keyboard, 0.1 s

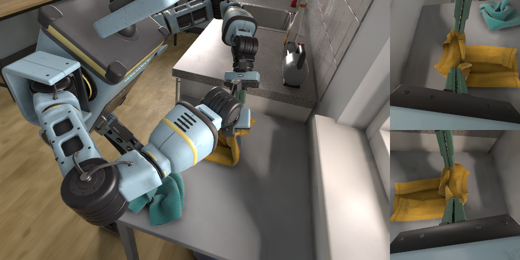R 159 484 556, 35 76 54, 94 -27 -23, 2. L 192 491 666, -1 79 -62, -89 27 36, 3. Base. Camera 1437, 5 67 74, 100 -8 0

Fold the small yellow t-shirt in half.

R> a9 f3 w3 q2 l1 x2 L> a8 f3 w3 e2 l1 x3
